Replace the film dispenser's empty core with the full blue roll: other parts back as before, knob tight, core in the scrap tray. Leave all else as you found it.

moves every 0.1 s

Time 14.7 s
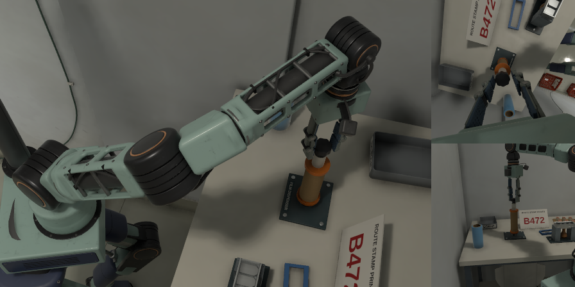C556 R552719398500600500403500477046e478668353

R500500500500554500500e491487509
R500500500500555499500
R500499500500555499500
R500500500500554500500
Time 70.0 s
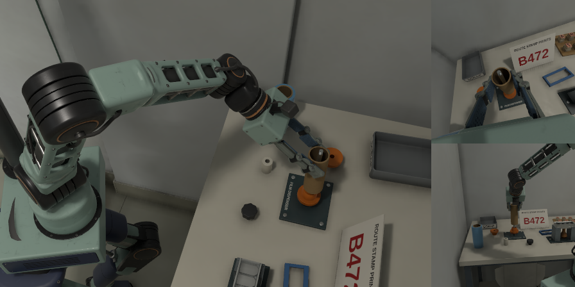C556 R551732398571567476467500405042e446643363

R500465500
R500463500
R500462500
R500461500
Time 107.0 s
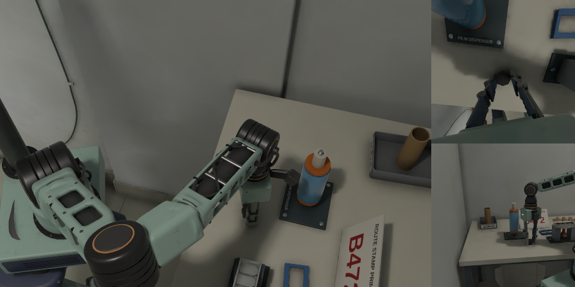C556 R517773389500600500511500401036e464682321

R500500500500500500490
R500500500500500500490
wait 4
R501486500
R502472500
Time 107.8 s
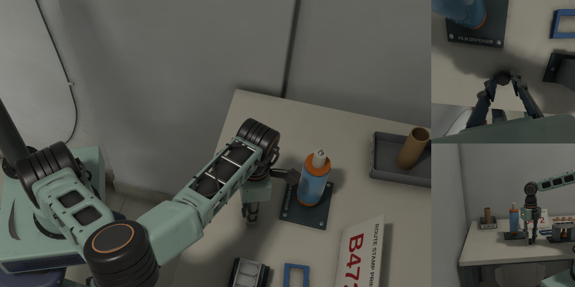C556 R518770389500600500511500401036e464681321

R503462502500499500500
R505457503500497500500e495488506
R507452505499496500500e499489509
R510451506499495500500e502488512
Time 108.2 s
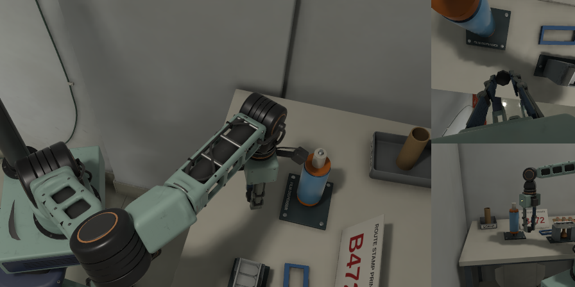C556 R520752390501600500515500401036e461676324

R514452506500495501500
R517453506500495501500
R522456507500495500500
R526459508499495499500
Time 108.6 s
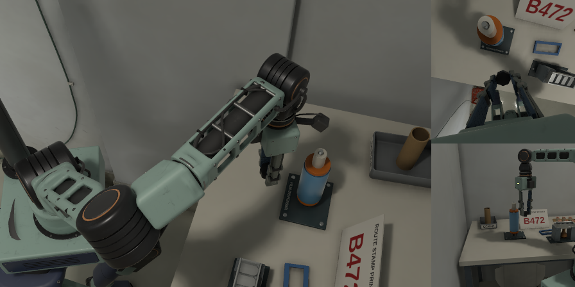C556 R527731393500600500523500403036e465671331

R531462508500495500500
R536466508500496500500
R540472507499496499500
R541477507499496499500
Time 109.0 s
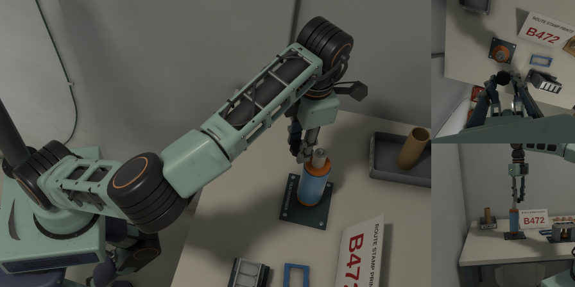C556 R542715396499600501529501404036e475670345

R531493505
R521506503500499499500
R511507501
hold
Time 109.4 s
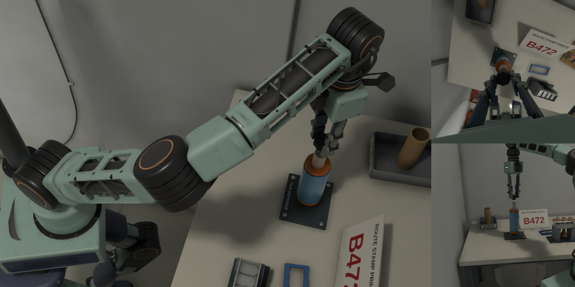C556 R552714398499600501532501405036e482672352

R500501500
hold
hold
hold
R501503500
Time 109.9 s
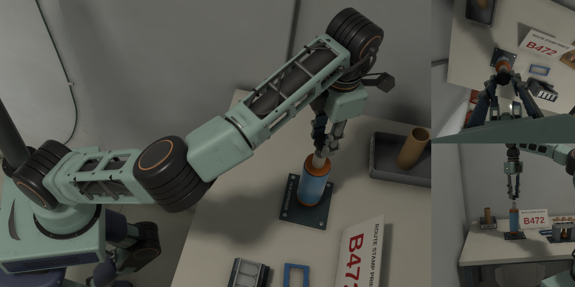C556 R552715398500600500532500405036e482672352

R502507500
R502510500
R501510500
R500506500
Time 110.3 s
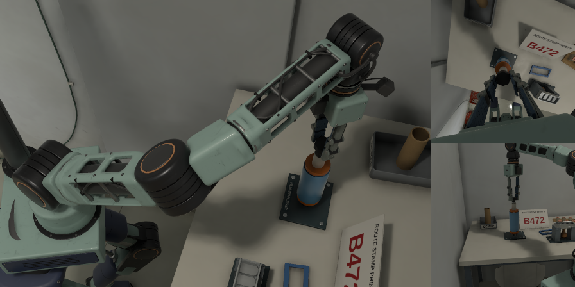C556 R552718398500600500531500405036e482674351

hold
hold
R501502500500510500500
R501503499500522500500
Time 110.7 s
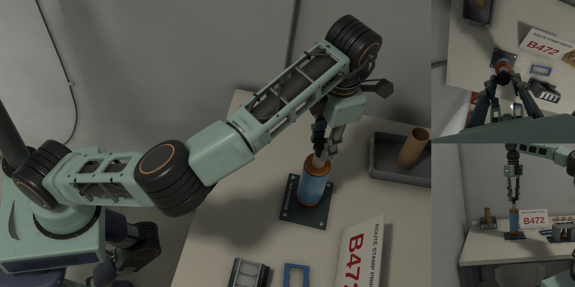C556 R552718398500600500530500404036e482673351

R501503499500536500500
R501503499500549500500
R501503499499555500500
R501502499500556500500
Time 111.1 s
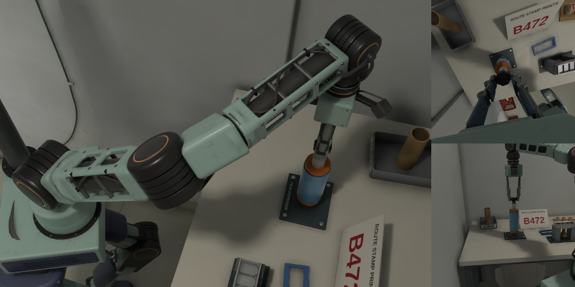C556 R552718398500600500461500408036e480670353

R501502499500556500500
R501502499500556500500
R501502499500556500500
R501502498500555500500
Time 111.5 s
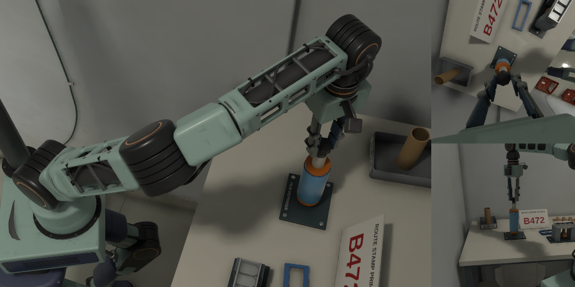C556 R552718398500600501405500468036e477665355

R500502498500555500500
R500502498500557500500
R500502498499555501500
R500502498499557501500e494490512
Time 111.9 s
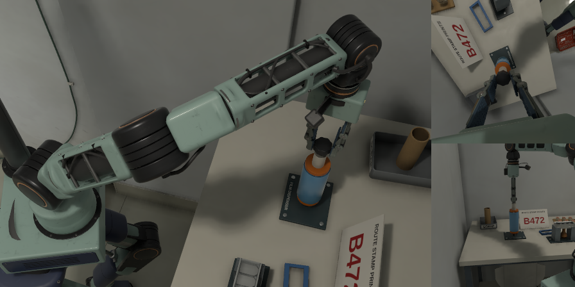C556 R552718398500600500412500548036e474661359

R500502498500556500500
R500502498500556500500
R500502498500556501500
R499502499500557501500e498498505
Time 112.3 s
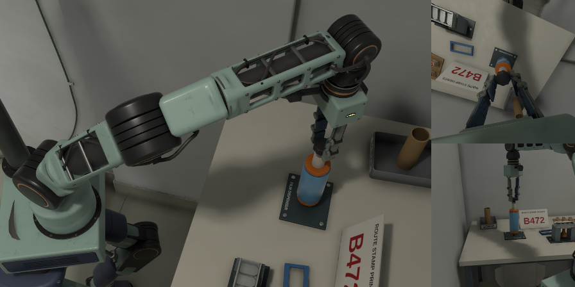C556 R552718398500600500476500597036e472658363

R499502499500557500500e501500500
R499502499500555500500
R499502499500556501500e501500500
R500502499500556500500e502502497
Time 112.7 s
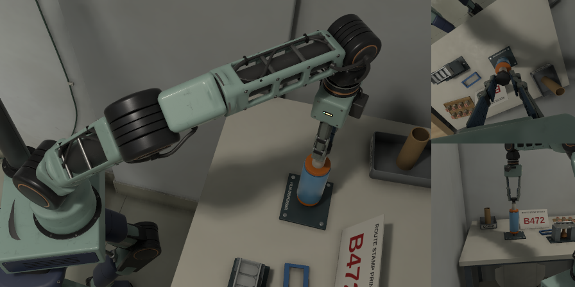C556 R552719398500600500556500583036e472657364

R500502499500557500500
R500502499500555500500e500501499
R500502500500555500500
R500502500500556500500e500501499
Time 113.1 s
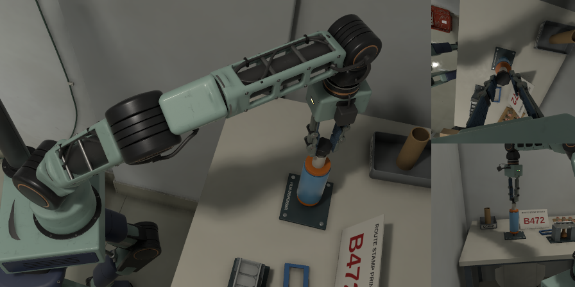C556 R552719398500600500597500524036e472657364

R500502500500557500500
R500502499501556500500e500500499
R500502500500555500500
R501501499500552500500
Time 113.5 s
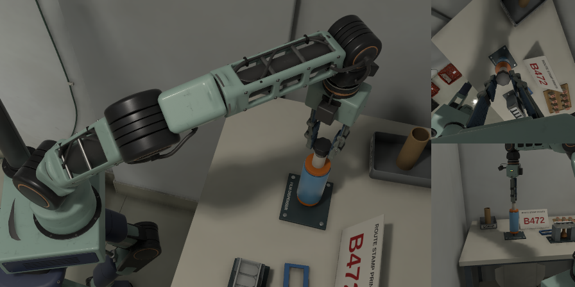C556 R552719398500600500577500436036e471657364

R501499499500534500500
R501497499
hold
hold
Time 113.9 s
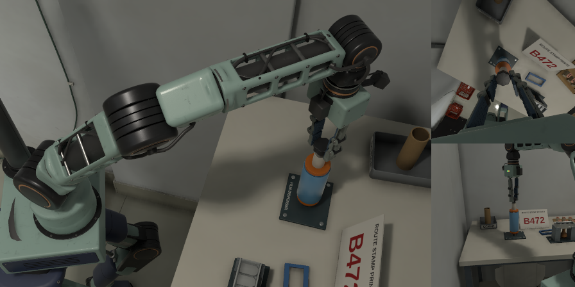C556 R552719398500600500555500416036e471656366

R501498499500490500510
R501500499500478500500
R500500499500463500500
R499501501500451500500
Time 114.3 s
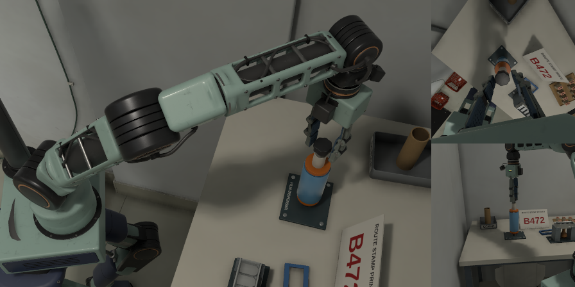C556 R552719398500600500578500438046e472657364

R500500500500446500500
R500500500500446500500
R500500500500444500500
R500500500500445500500
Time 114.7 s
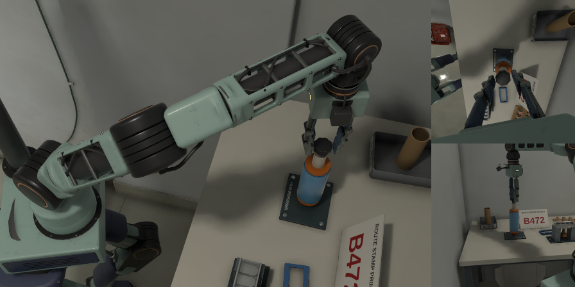C556 R552719398500600500599500515046e474661359

R500500500500444500500
R500500500500445500500
R500500500500446501500
R500501500500445501500
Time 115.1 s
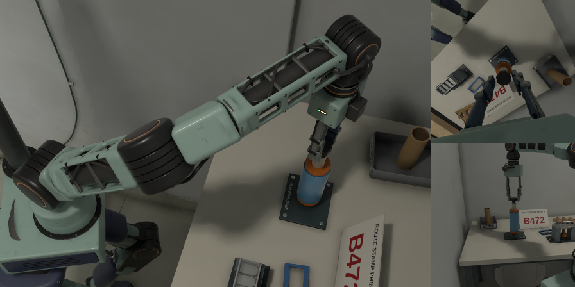C556 R552718398500600500555500584046e477666355

R501501500500445500500
R500500500500444500500
R500500500500445500500
R500500500500446500500
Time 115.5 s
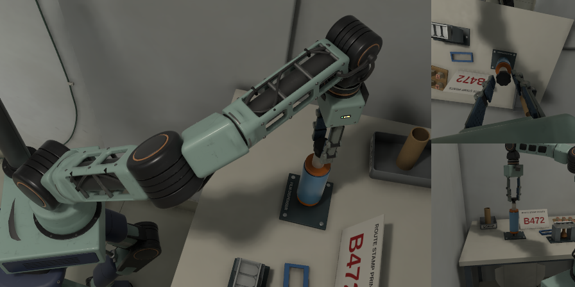C556 R552719398500600500474500597046e480670352

R500500500500446500500
R500500501500445500500
R500500500499445500500
R500500500499444500500e501501500
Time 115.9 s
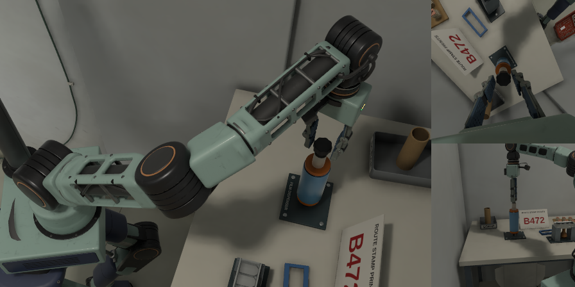C556 R552718398500600500411500545046e482675350

R500501500500446500500
R500500500500446500500e499498500
R500501500500445500500
R500499501500444500500e499497502
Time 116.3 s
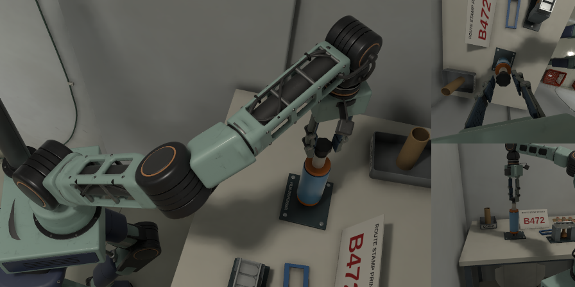C556 R552719398500600500406500466046e482674350

R500500500500444500500
R500499500500445500500e499499501
R500501499500446500500
R500500500500445500500e499498501
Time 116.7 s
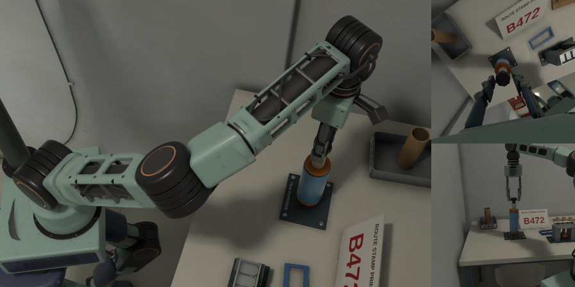C556 R552719398500600500463500407046e482675350

R500500500500444500500
R500499501500448500500
R500501500500467500500
hold
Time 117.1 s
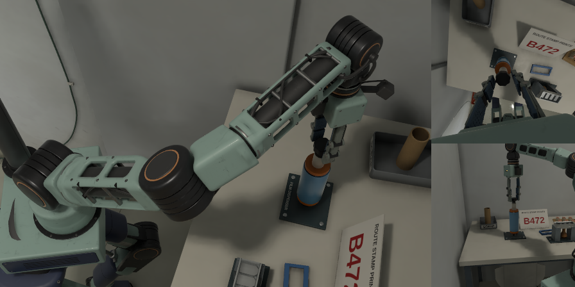C556 R552719398500600500531500405046e483676350

hold
hold
R500500500500510500460
R500500500500522500460
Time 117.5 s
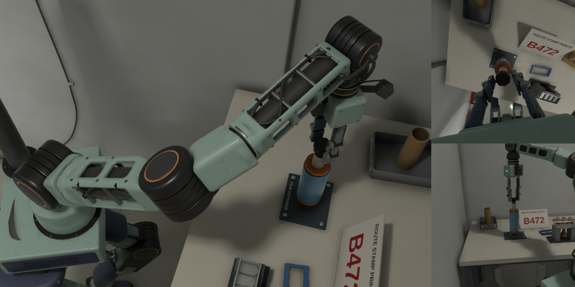C556 R552719398500600500526500404045e483676350

R500500500500537500460
R500500500500549500462
R500500499500555500500
R500500499499556500500
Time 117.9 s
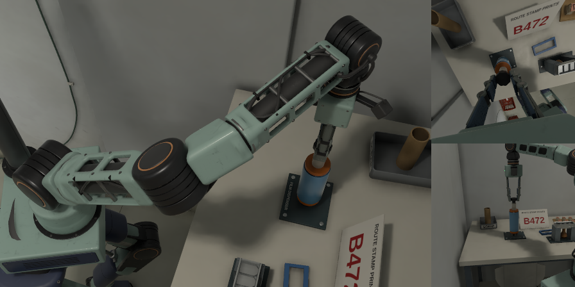C556 R552719398500600501461500408036e481672351

R500500499499556500500
R500500499500556500500
R500500499500555500500
R500500499500555500500
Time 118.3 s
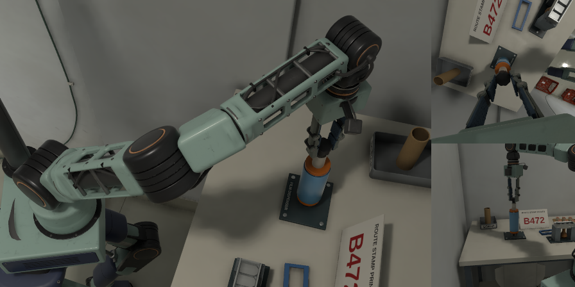C556 R552719398500600501405500468036e478667354

R500500499499555500500
R500500498499556500500e492487511
R500500498500555500500
R500500498500554500500
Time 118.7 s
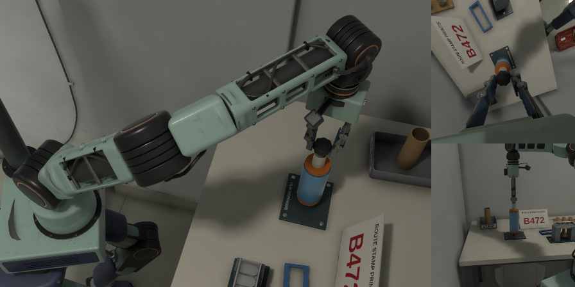C556 R552719398500600501413500549036e475662358

R500500498499555500500
R500500498499556501500
R499500498500556501500e494490512
R499500499500555500500
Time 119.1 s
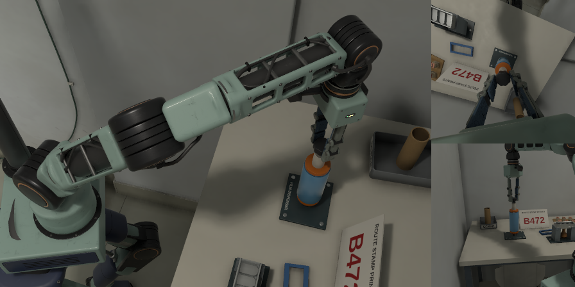C556 R552719398500600500477500597036e472658362

R499500499500555500500e498497504
R499500499500556500500e501501499
R499500499500556500500
R499500499500555500500e501500499
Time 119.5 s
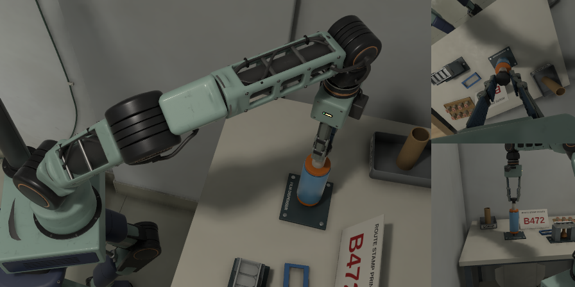C556 R552719398500600500557500582036e471657364

R499500499500556500500
R500500499500556500500e501501499
R500500499500555500500e502502498
R500500499500556500500e500500500
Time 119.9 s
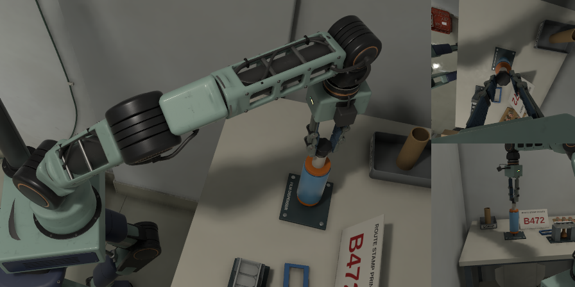C556 R552719398500600500599500512036e472658363

R500500499499555500500e500500500
R500500499500555500500
R500500499500554500500
R500500499499551500500
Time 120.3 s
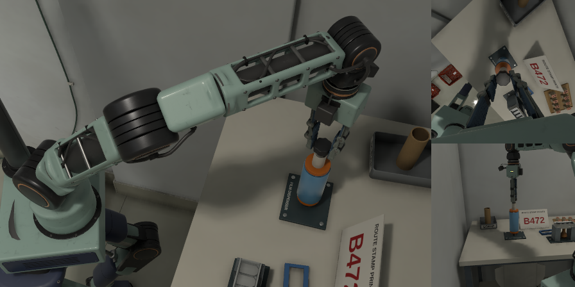C556 R552719398500600501576500435036e471656364

R500500499499532500500
R500500499500512500500
hold
hold
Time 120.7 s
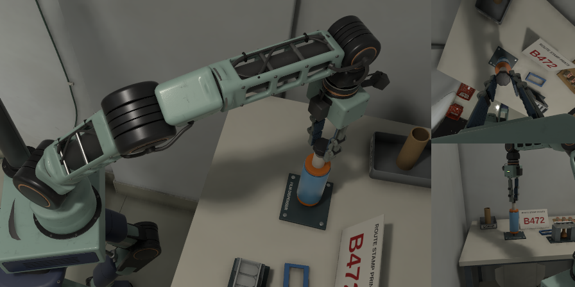C556 R552719398500600500554500416036e470655366

R500500499500489500510
R500500499500477500500
R500500500500463500500
R500500501500451500500
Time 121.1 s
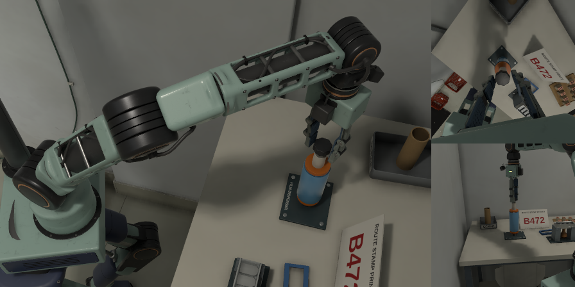C556 R552719398500600500578500438046e471657364

R500500500500446500500
R500500500500444500500
R500500500500445500500
R500500501500445500500
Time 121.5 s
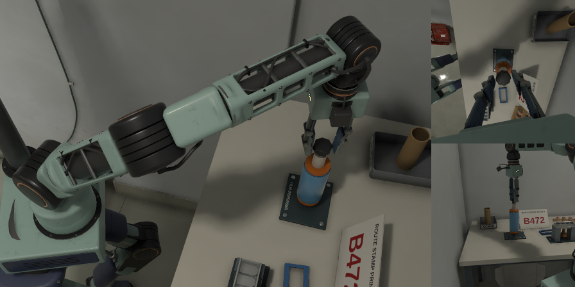C556 R552719398500600500599500515046e474660359

R500500500500445500500
R500500500499444500500
R500500500499445500500
R500501500500445501500
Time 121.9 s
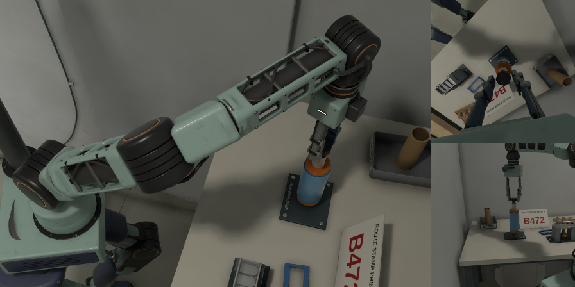C556 R552719398501600500555500584046e476665355

R500501500500446501500
R500500500500445500500
R500500501500444500500
R500500500500445500500
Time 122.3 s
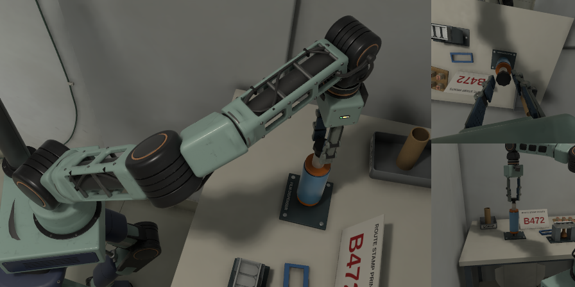C556 R552719398500600500486500599046e479670352

R500500500500444500500
R500500500500445500500
R500500500500444500500
R500501500499445500500e502503500
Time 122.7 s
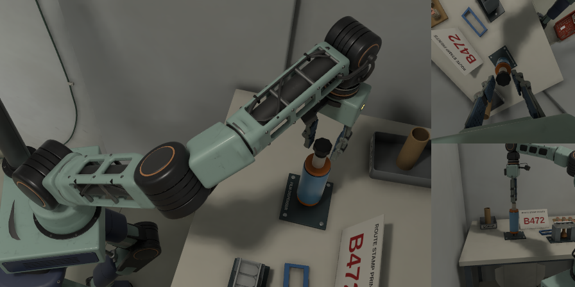C556 R552719398500600501411500545046e482674350

R500500500499446500500
R500500501500446500500e500498502
R501501500500445500500
R500499500500444500500e500499501
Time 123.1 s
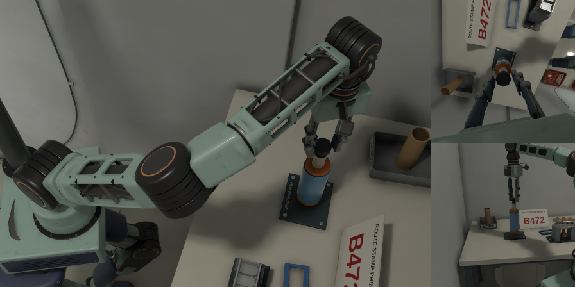C556 R552719398500600500406500465046e482675350

R500500500500445500500
R500500500500445500500e499499500
R500501499500445500500e499498501
R500499500500444500500
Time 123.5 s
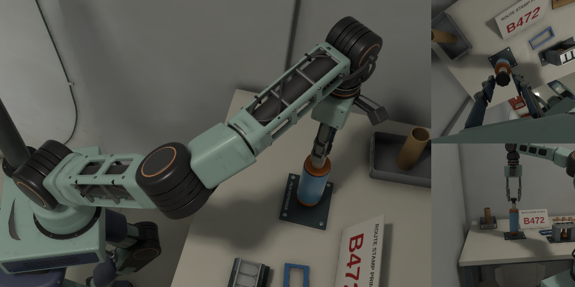C556 R552719398500600500453500412046e482674350

R500500500500445500500
R500500500500450500500
R500500500500467500500
hold
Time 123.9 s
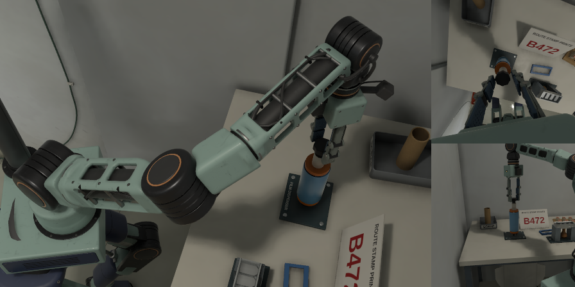C556 R552719398500600500528500404046e484678349

hold
hold
R500500500500510500460
R500500500500522500460
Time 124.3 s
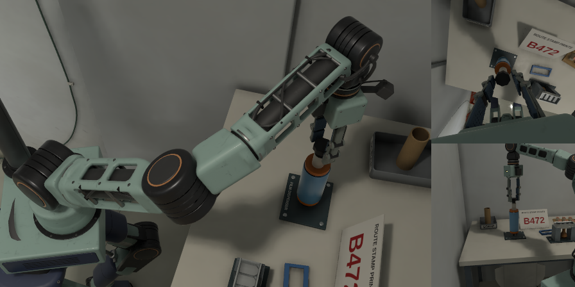C556 R552719398500600500527500404045e484678350

R500500500500537500460
R500500499499549500462
R500500499499554500500
R500500499499556500500
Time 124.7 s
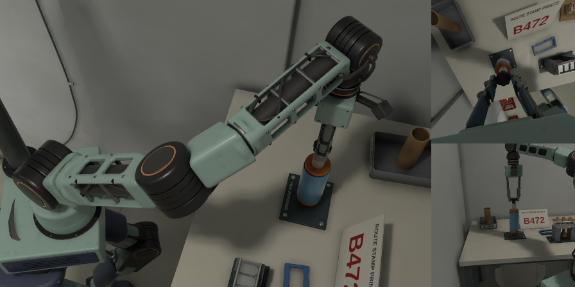C556 R552719398500600501461501408036e482674351

R500500499499556500500
R500500499499555500500
R500500499499554500500
R500500499499555500500
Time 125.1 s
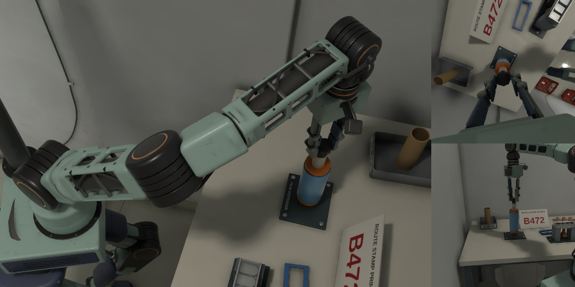C556 R552719398500600501405500467035e479669353

R500500499499556500500
R500500499500555500500
R500500499500556500500
R500500499500554500500
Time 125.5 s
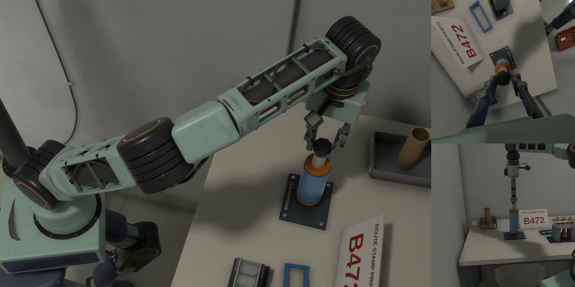C556 R552719398500600501413500549035e476664356

R500500499500555501500
R500500499500555501500
R500500499500556501500
R500500499500555500500
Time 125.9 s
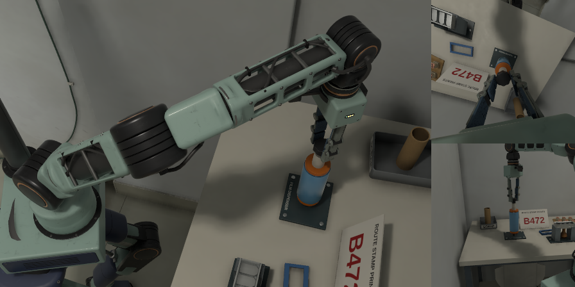C556 R552719398500600500468500595035e473660360

R500500499500555500500e494490511
R500500499500555500500
R500500499500554500500e498497503
R500500499500554500500e501502498
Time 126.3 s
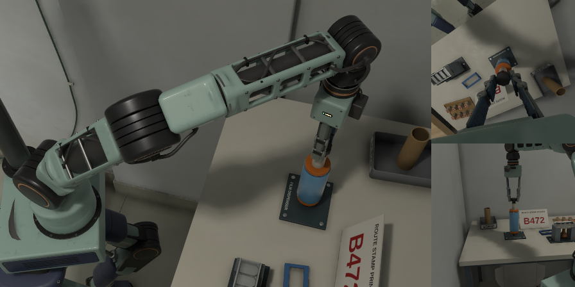C556 R552719398500600500548500588035e472657363

R500500499500556500500
R500500499500555500500e500500499
R500500499500556500500e501501497
R500500499500556500500e499500500
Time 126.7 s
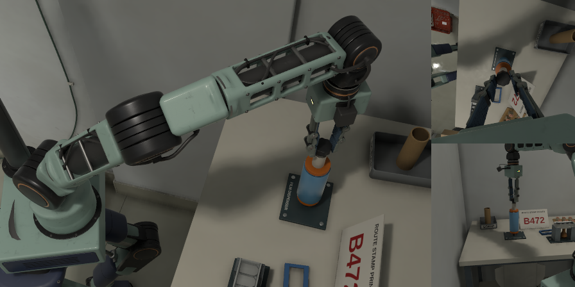C556 R552719398500600500599500513035e472658363

R500500499500555500500e499499501
R500500499499556500500e499499502
R500500499499556500500
R500500499500552500500
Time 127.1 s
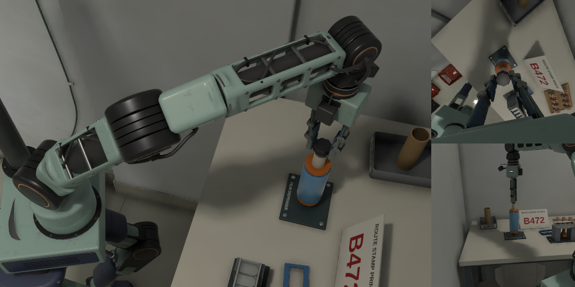C556 R552719398500600500576500435035e471657364

R500500499500532500500
hold
R500500499499502500500
hold
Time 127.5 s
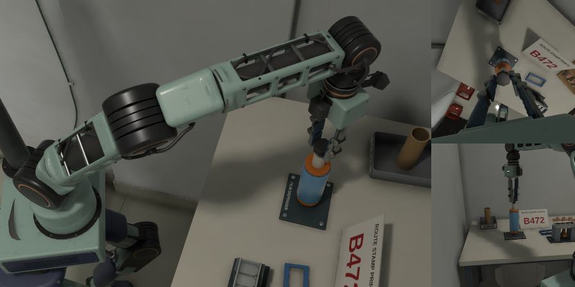C556 R552719398500600500554500416035e471656365

hold
R500500499500489500510
R500500499500477500500
R500500499499463500500
